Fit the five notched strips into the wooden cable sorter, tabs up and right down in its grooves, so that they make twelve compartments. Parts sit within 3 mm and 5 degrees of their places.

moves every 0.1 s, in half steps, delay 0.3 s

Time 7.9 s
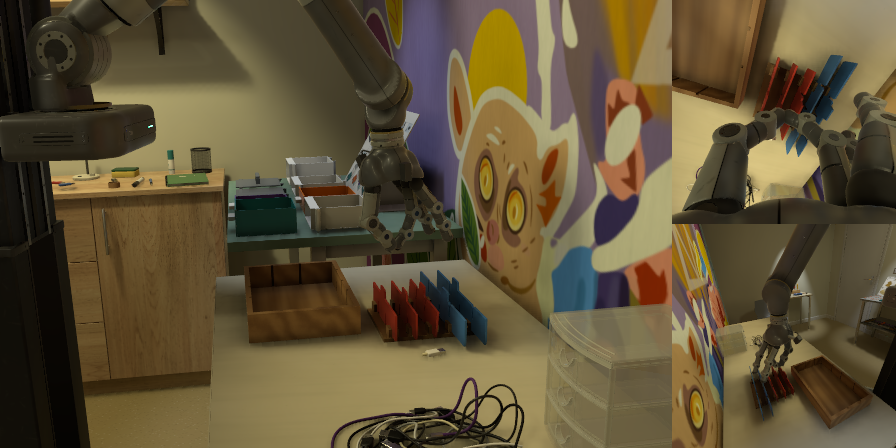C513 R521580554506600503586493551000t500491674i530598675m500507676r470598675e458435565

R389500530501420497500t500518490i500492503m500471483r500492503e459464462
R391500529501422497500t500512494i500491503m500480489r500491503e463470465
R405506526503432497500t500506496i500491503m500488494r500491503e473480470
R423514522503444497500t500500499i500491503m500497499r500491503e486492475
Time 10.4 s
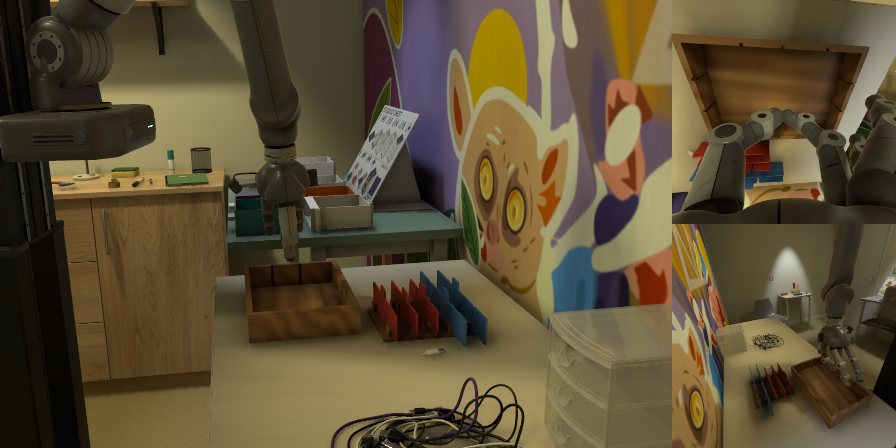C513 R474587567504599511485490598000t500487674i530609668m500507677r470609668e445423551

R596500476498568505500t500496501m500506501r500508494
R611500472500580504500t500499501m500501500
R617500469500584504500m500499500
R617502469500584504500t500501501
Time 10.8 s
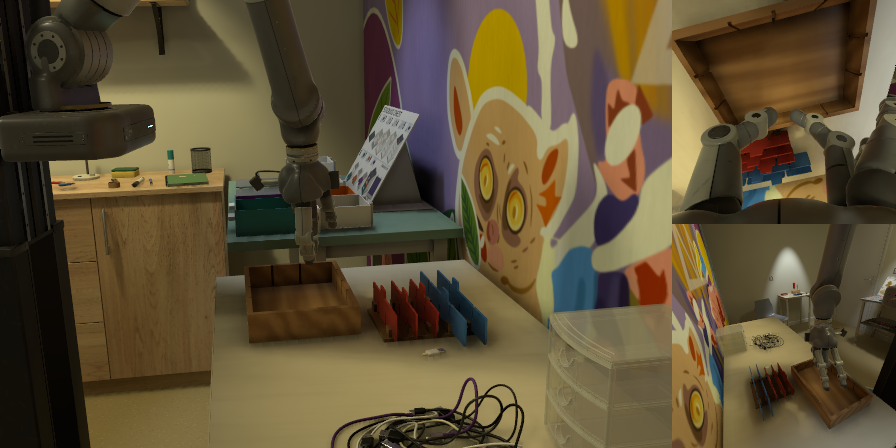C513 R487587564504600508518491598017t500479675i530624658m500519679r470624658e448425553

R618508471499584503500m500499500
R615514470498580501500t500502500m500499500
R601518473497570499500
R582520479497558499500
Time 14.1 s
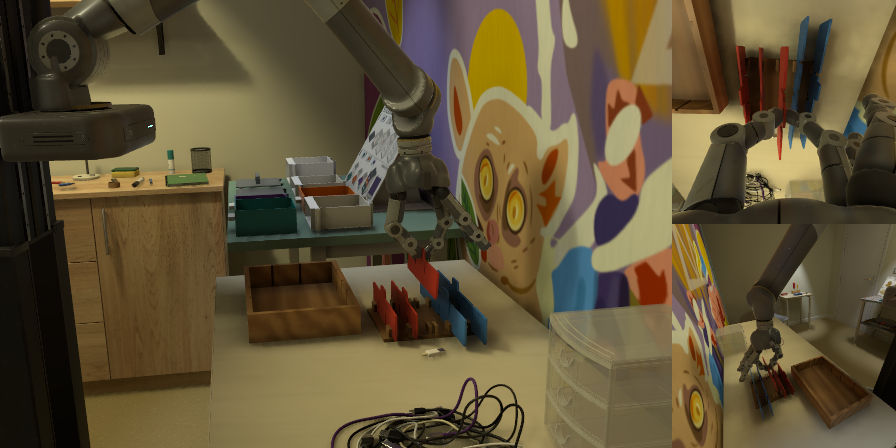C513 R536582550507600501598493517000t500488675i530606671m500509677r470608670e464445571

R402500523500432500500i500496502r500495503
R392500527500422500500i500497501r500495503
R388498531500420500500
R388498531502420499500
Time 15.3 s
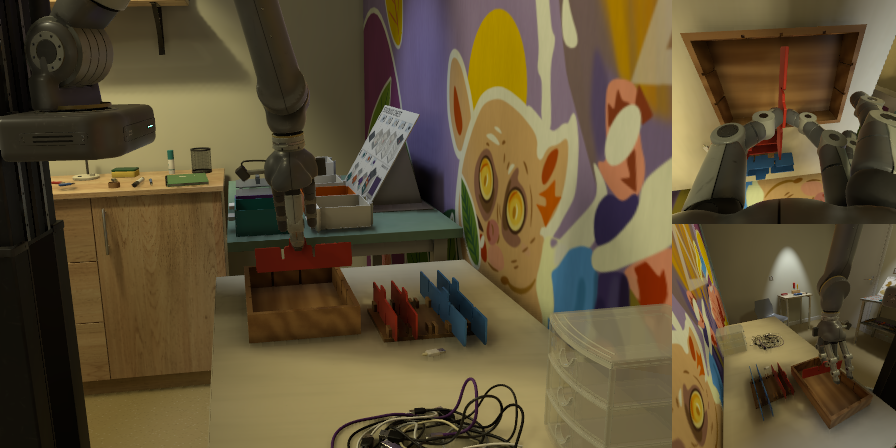C513 R477582566504599510491490599000t500488675i530594676m500509677r470600675e442420552

hold
hold
hold
hold
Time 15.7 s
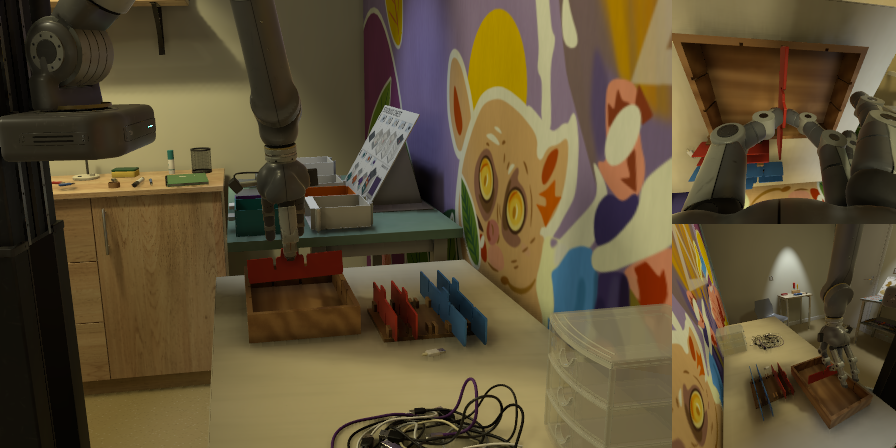C513 R474586567503599511484490598000t500488675i530594676m500509677r470600675e445423550

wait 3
R500500500499500498500
hold
R500500500
hold
hold
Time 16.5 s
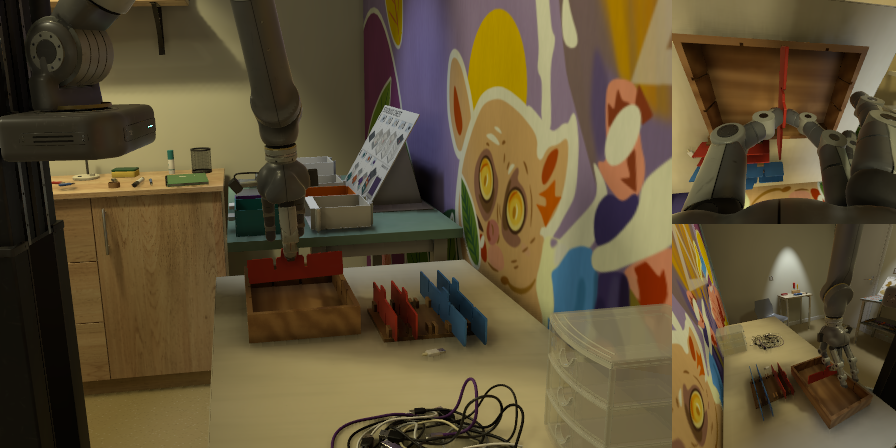C513 R474586567504599511485490598000t500488675i530594676m500509677r470600675e445423550

R500502500503500501500
R500506500506498500500
R500506500506498500500
R500504500
R501506502
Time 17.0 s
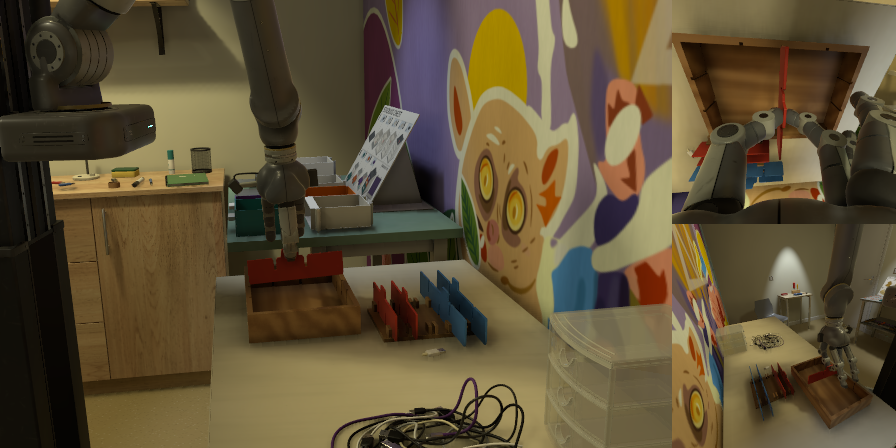C513 R474587567504599512485489598000t500488675i530594676m500509677r470600675e445423549

R501508502
R499508498
R499508498
R498508501
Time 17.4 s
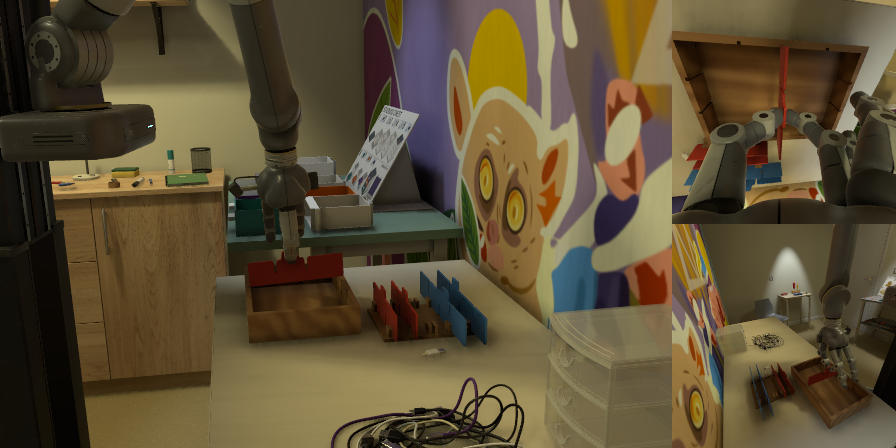C513 R475588567504599514484487598000t500488675i530594676m500509677r470600675e446425545

R496508501
R497508499501500502500
R502508499500500504500
R504508499500500504500
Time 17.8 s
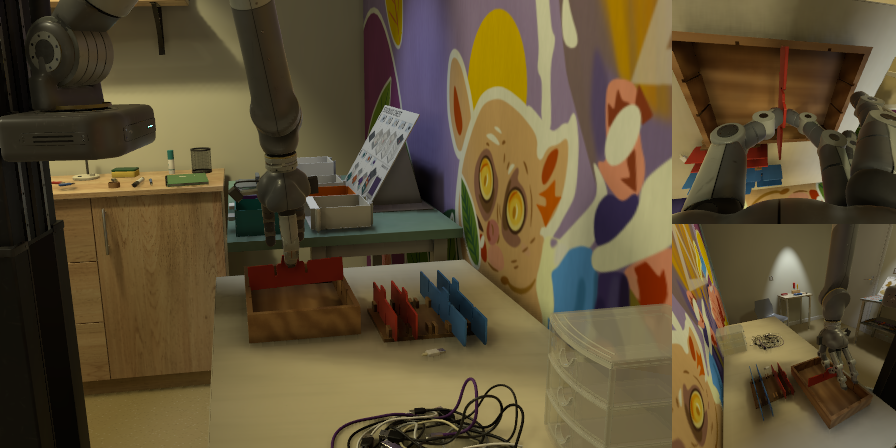C513 R474590567504599514484486598000t500488675i530594676m500509677r470600675e447427545

R503510501500500504500
R501510502
R502510499499500503500
R502510499
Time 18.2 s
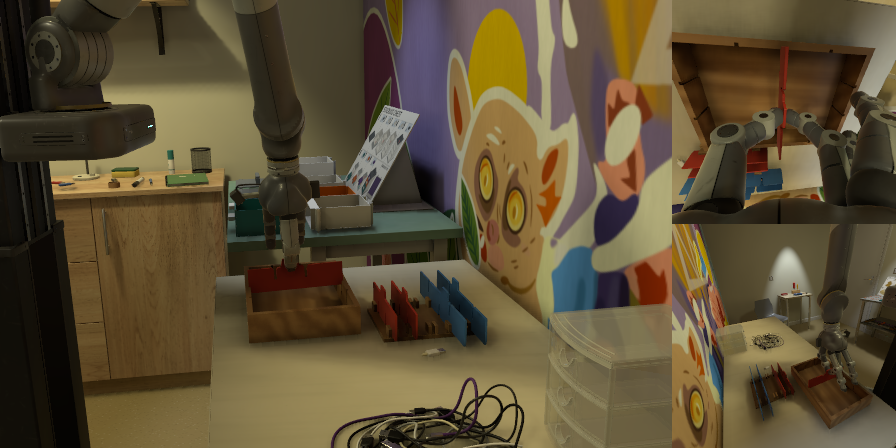C513 R474592567501599514484486598000t500488675i530594676m500509677r470600675e449428545

R500512500
R500512500
R500510500
R500510500
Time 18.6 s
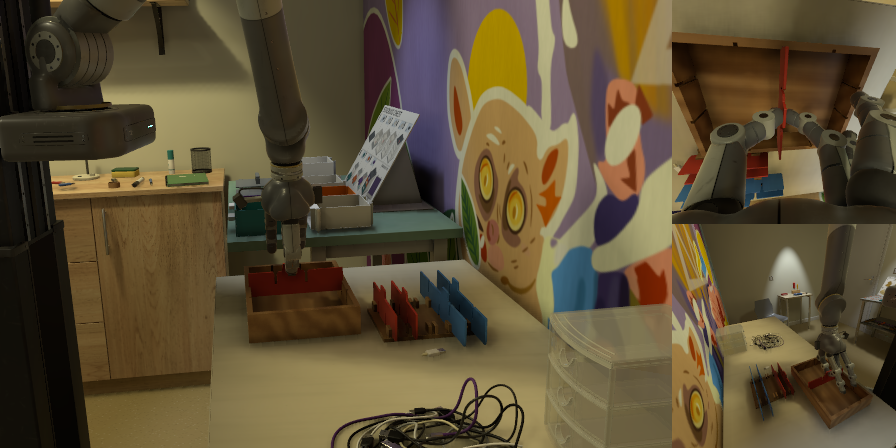C513 R475594567499599514484486598000t500488675i530594676m500509677r470600675e451431546

R500510500
R500510500
R500510500
R500512500
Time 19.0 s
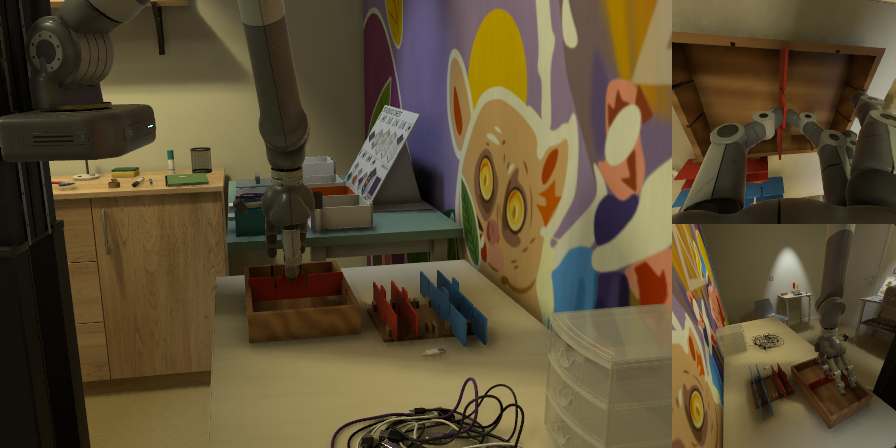C513 R475597567499599514484486598000t500488675i530594676m500509677r470600675e453433546

R500512500
R500510500
R500510500
R500508500
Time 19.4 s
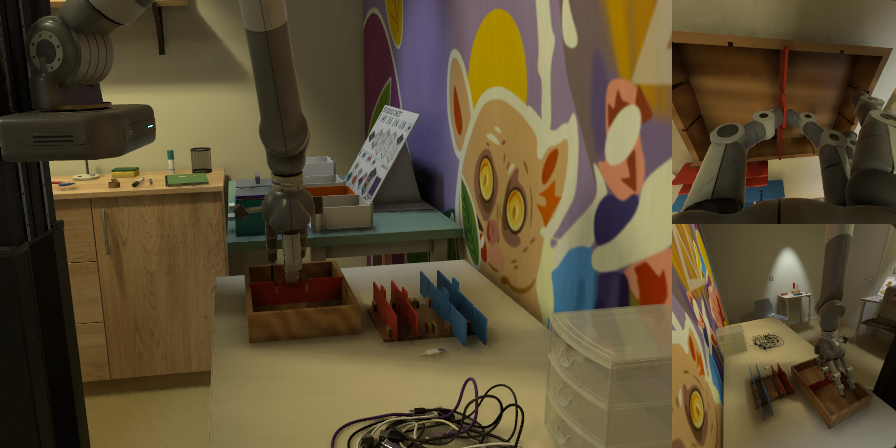C513 R475599567499599514484486598000t500488675i530594676m500509677r470600675e454435546

hold
hold
Rt500512494m500479490
R500502500t500499500m500499500
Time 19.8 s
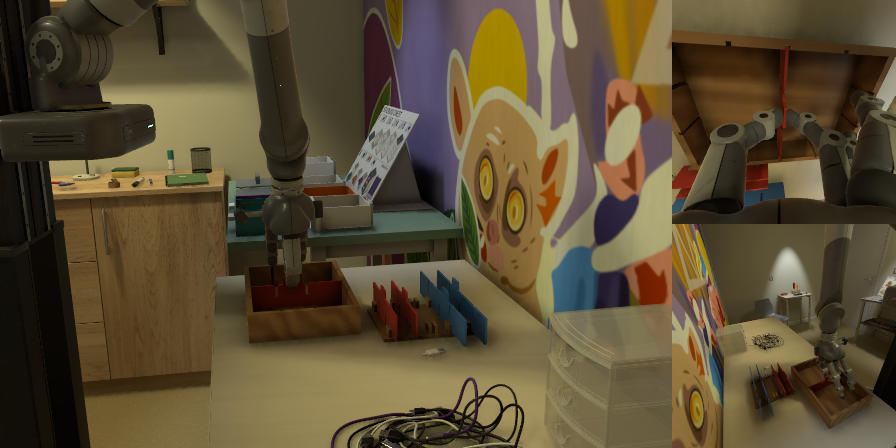C513 R475601567499599514484486598000t500489675i530594676m500509677r470600675e455436546

Rt500498500m500501500
R500500500t500498500m500502500
R498488501t500497500m500503500
R498476501t500495500i500509496m500505499r500507496
R502460499t500495501i500519490m500505500r500514491
R506450500500504500500t500497501i500520488r500518488e468458512
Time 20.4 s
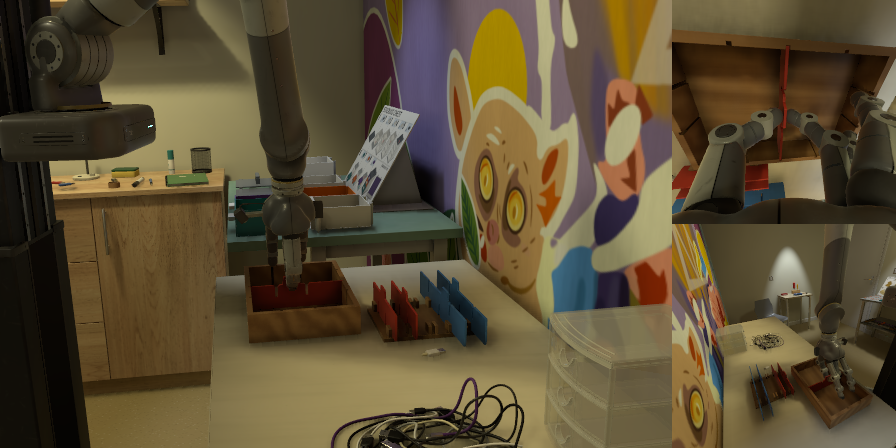C513 R475601567499599514484486598002t500486675i530594676m500511678r470600675e455436546

R521458498498512501500i500516489r500516488e476468516
R539474496499522503500i500512491r500510492e492486514
R565490492498538505500i500509493r500505495e509504522
R587498487496550506500r500505496e521516533
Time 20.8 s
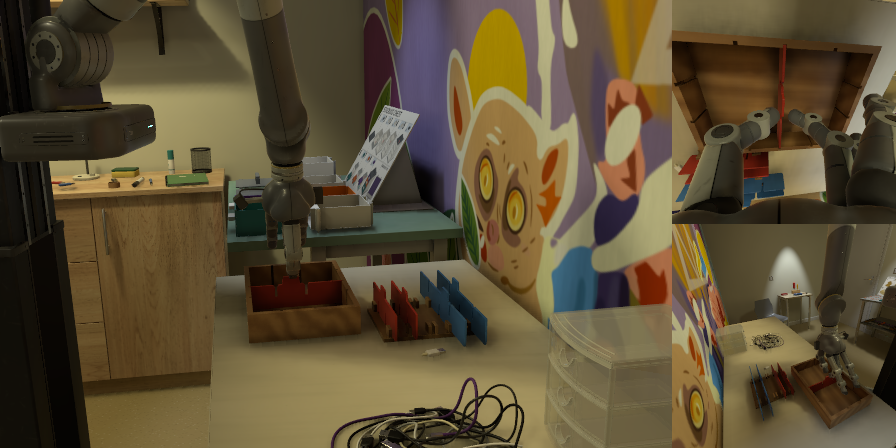C513 R475594567500599514485486598011t500482675i530608670m500516678r470610669e450429547

R602500486495558504500r500505496e529524540
R613500486494564502500r500503497
R615500485494566502500r500503497
R615500485496566501500
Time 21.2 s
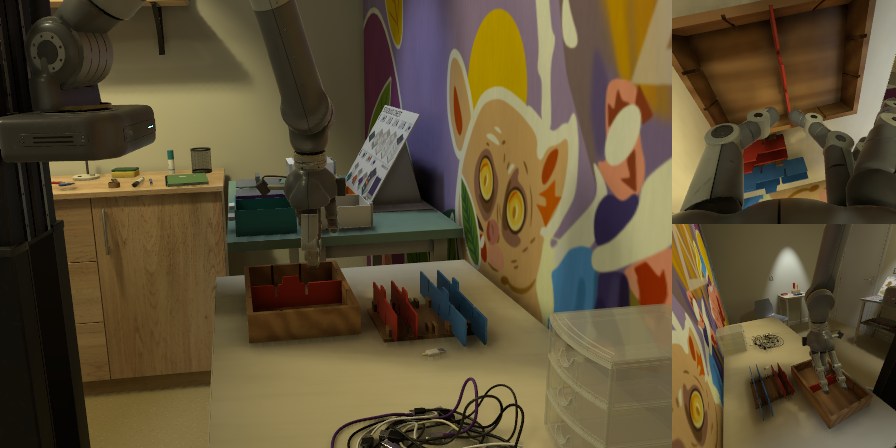C513 R489589565500599512513488598012t500481676i530624658m500517678r470620661e451429552

R615500485496566501500
R614502484496566501500
R614506484496564500500
R612508484497562497500
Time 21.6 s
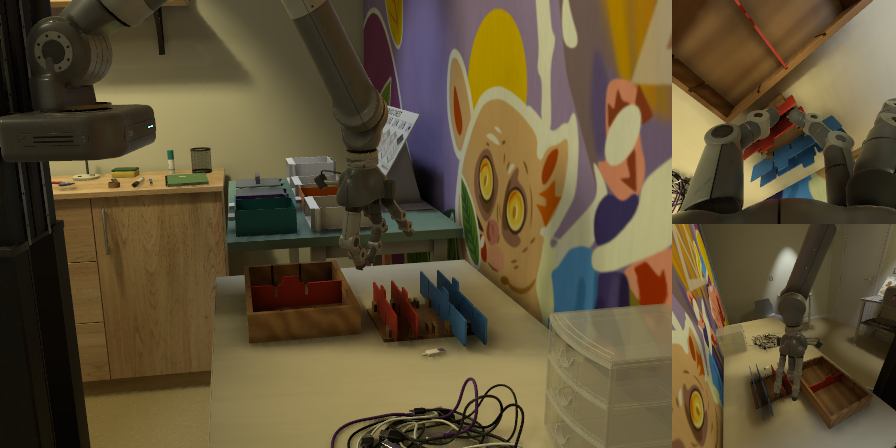C513 R514589562502600508560492580012t500481676i530624657m500517678r470624657e459438562

R598510488497556497500
R579512488499546496500
R555510492499530496500
R531506492499518496500
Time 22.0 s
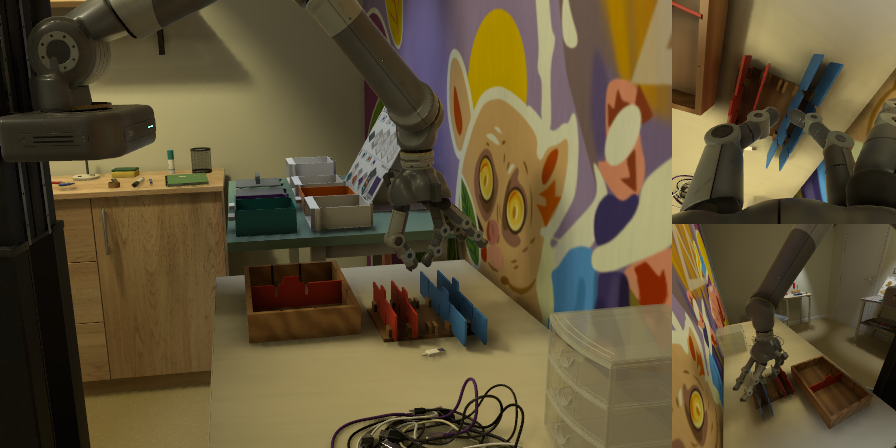C513 R537590558503600504589495546012t500481676i530624657m500517678r470625657e467453571

R513504495499508498500
hold
hold
hold
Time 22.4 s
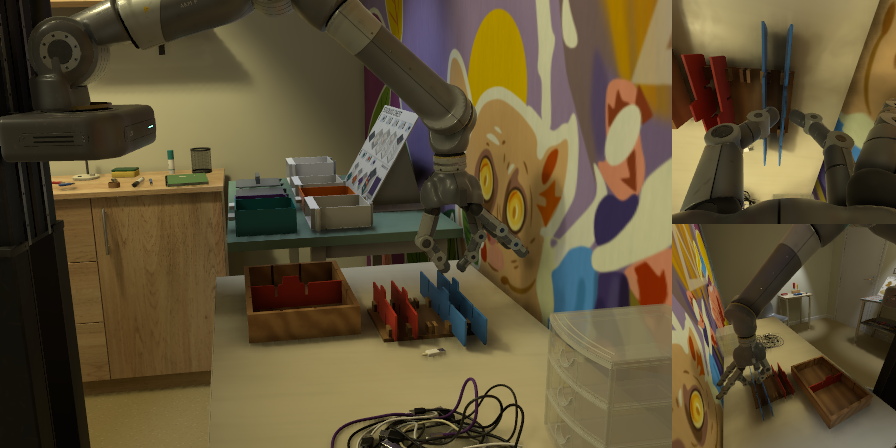C513 R553592556505600501599495516012t500481676i530624657m500517678r470625657e472464573

hold
hold
R500506500499500498500
R501514497
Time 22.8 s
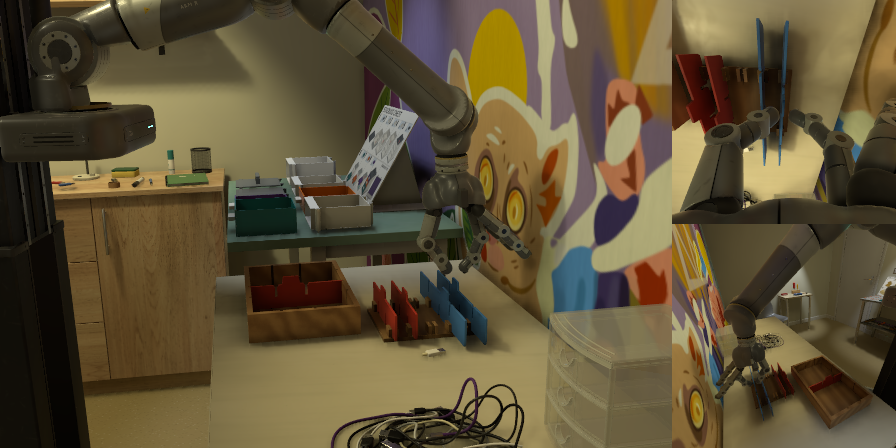C513 R553593556506600501599494515012t500481676i530624657m500517678r470625657e472465573

R499526498
R499532498t500504500m500496500
R500530500t500505500m500495500
R502520499t500505500m500495500
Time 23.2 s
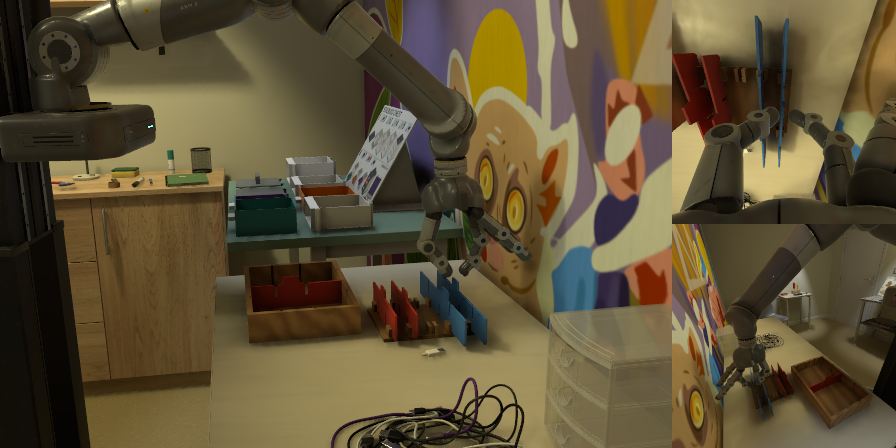C513 R553595556506600501599494515012t500481676i530624657m500517678r470625657e472466573

R500510500t500505500m500495500
Rt500505500m500495500
Rt500501500m500499500
Rt500509495i500498501m500484492r500497503
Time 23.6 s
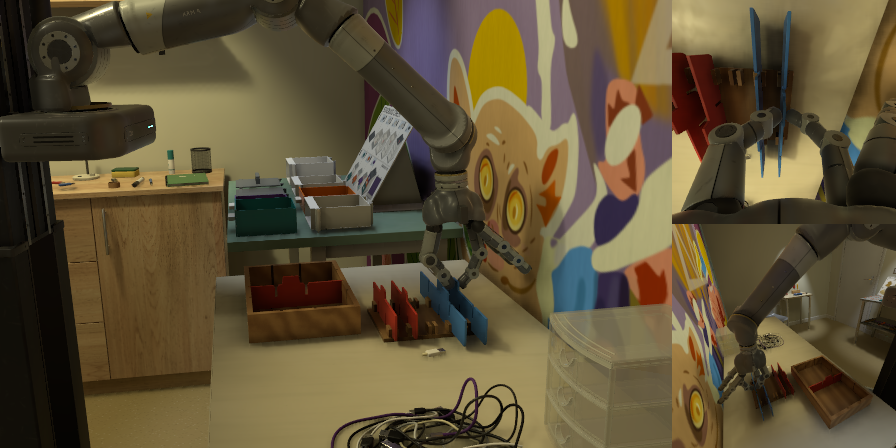C513 R553600556506600501599494515003t500486676i530624657m500512678r470625657e473470572

R500498500t500519490i500495504m500470483r500493506
R500488500t500525485i500493506m500462475e498494507
R500474500t500524486i500492506m500463476r500492506e497484508
R500454500t500524487i500492506m500462477r500492506e490466506
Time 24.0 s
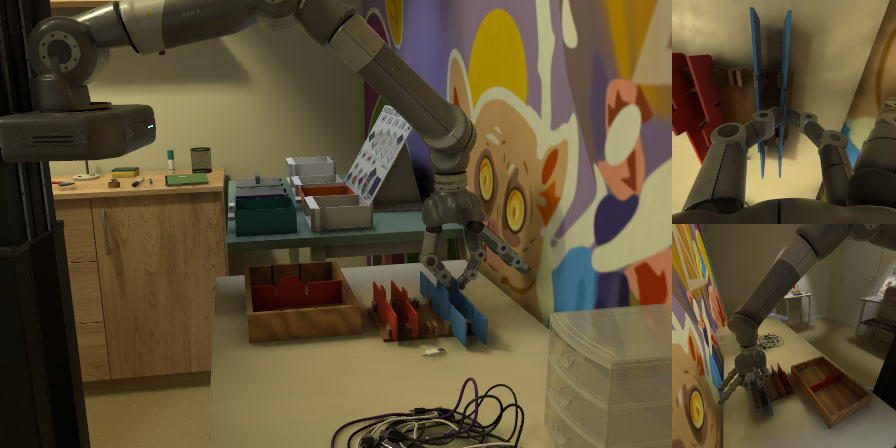C513 R553600556506600501599494515000t500488675i530622659m500510678r470624658e473470572

R500436500i500492506r500492506e486454503
R500430500i500492505r500492505e485454506
R496438501501502502500i500492505r500492505
R487456501501514502500i500492505r500492505
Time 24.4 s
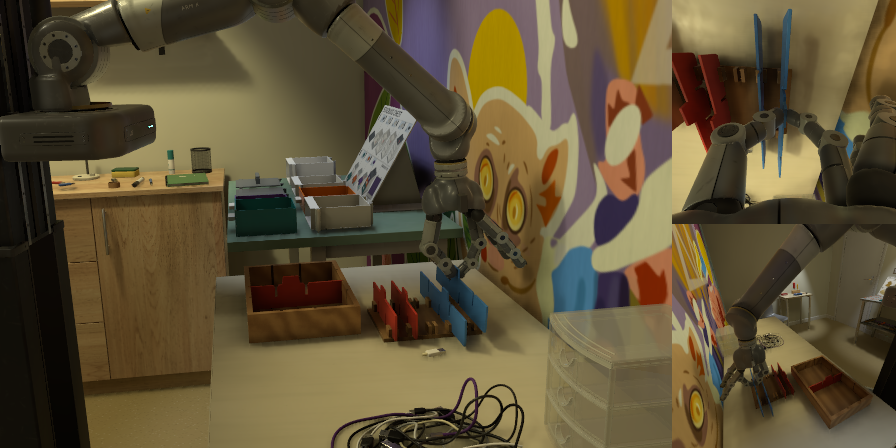C513 R553593556507600501599493515000t500489675i530613666m500509677r470613666e472466574

R472474500501530502500i500492504m500462476r500492505
R451488502503550503500
R435496504505570507500
R419498501505586507500i500495502
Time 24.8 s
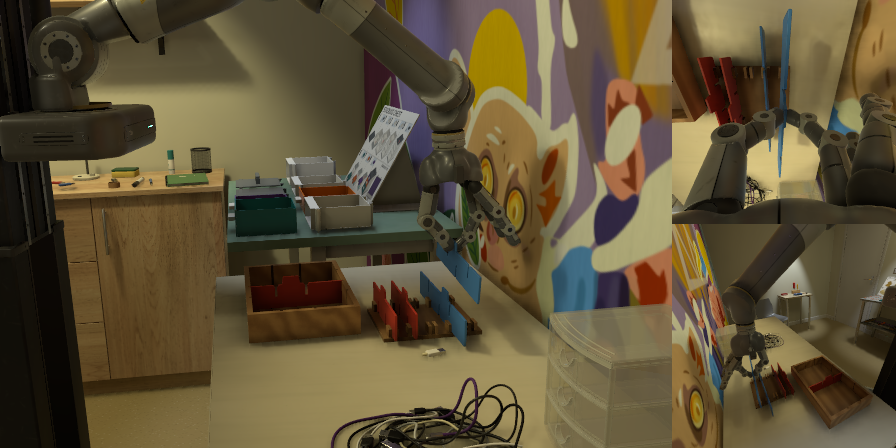C513 R551581556507600501600493507000t500489675i530604672m500509677r470604672e469456575

R409500503505596507500
R405500503503600507500e472470554
R405500503502602510500
R407500504502600510500
